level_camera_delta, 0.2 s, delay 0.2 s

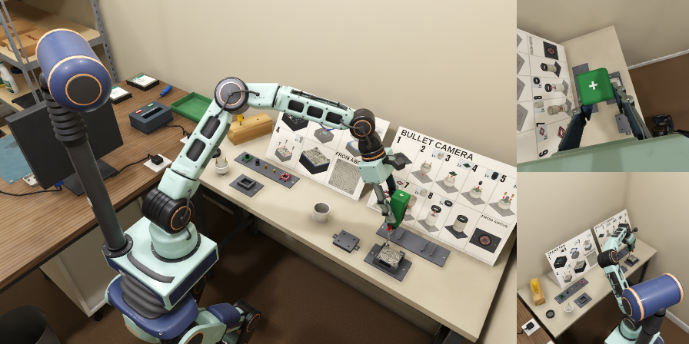R 376 819 763, 40 86 -31, -63 1 -78, 41. Base. Camera 1008, -1 66 75, 100 1 0

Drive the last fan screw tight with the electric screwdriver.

R500510500500500500487
